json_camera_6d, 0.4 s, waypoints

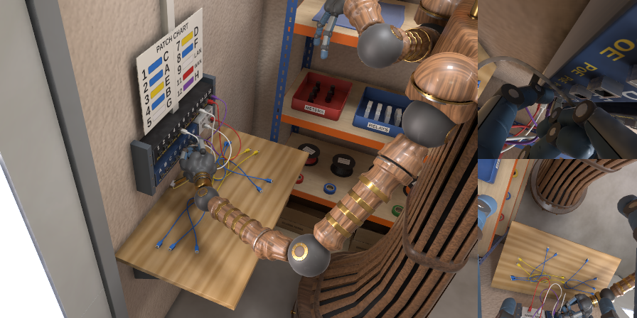R 349 -378 1455, 8 87 49, -71 40 -58, 195, tips 0 -110 179, 109 0 179, 0 109 179, -109 0 179. L -169 -52 1619, -23 -64 73, -91 -12 -40, 0, tips 0 -21 148, 20 0 179, 0 24 105, -20 0 179. Base. Camera 1254, 5 -75 -66
{"right": {"position": [0.349, -0.378, 1.455], "rotation": [0.701, 0.300, -0.646, -0.708, 0.399, -0.583], "gripper": 0.195, "thumb": [0.000, -0.110, 0.179], "index": [0.109, 0.000, 0.179], "middle": [0.000, 0.109, 0.179], "ring": [-0.109, 0.000, 0.179]}, "left": {"position": [-0.169, -0.052, 1.619], "rotation": [-0.345, 0.756, 0.557, -0.909, -0.120, -0.399], "gripper": 0.000, "thumb": [0.000, -0.021, 0.148], "index": [0.020, 0.000, 0.179], "middle": [0.000, 0.024, 0.105], "ring": [-0.020, 0.000, 0.179]}, "base": [0.000, 0.000, 0.000]}

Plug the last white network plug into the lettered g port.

{"right": {"position": [0.349, -0.378, 1.455], "rotation": [0.701, 0.300, -0.646, -0.708, 0.399, -0.583], "gripper": 0.195, "thumb": [0.000, -0.110, 0.179], "index": [0.109, 0.000, 0.179], "middle": [0.000, 0.109, 0.179], "ring": [-0.109, 0.000, 0.179]}, "left": {"position": [-0.165, -0.051, 1.618], "rotation": [-0.207, 0.765, 0.610, -0.939, 0.021, -0.345], "gripper": 0.000, "thumb": [0.000, -0.026, 0.140], "index": [0.019, 0.000, 0.179], "middle": [0.000, 0.025, 0.111], "ring": [-0.020, 0.000, 0.179]}, "base": [0.000, 0.000, 0.000]}
